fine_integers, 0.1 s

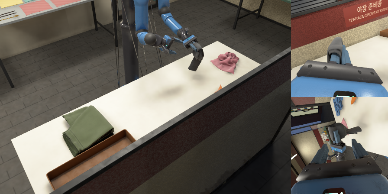R 382 -336 346, 64 61 -47, -34 -32 -88, 75. L 497 -230 295, 68 -73 0, -66 -61 -44, 8. Base. Camera 699 -1733 1246, -26 67 -69, 93 36 0
38190,-33583,34633,-19234,8331,-4999,7525,49710,-23043,29508,16528,-12223,20176,815,0,0,0

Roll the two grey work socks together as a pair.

38186,-33583,34635,-19234,8331,-4999,7524,49707,-23042,29517,16534,-12254,20181,0,0,-12,-2
